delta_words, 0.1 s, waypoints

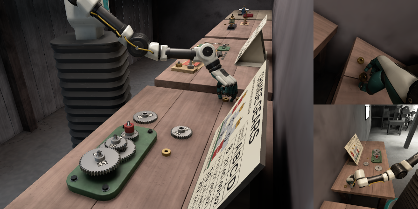R 300 479 1037, 0 100 1, 79 0 -61, 23, tips 15 20 125, 15 74 125, 6 43 74, -10 40 66, -21 39 60. Base. Camera 1354, -1 44 90, 100 3 0

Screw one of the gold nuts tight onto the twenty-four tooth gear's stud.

R right 0 tipnear 1 close 12t500510500i500493500m499500500r500500500l500500500 B500500500
